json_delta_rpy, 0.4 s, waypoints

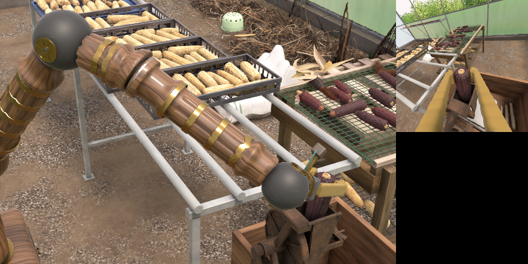R 850 -570 1101, 73 47 -50, 49 -87 -10, 55. Camera 63 -1459 1923, 38 77 -51, 90 -44 0

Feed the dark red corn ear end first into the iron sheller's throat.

{"arm": {"position": {"x": -7.5, "y": -0.1, "z": -41.3}, "rotation": {"roll": -0.1, "pitch": 0.4, "yaw": 0.1}, "grip": 0.33}}
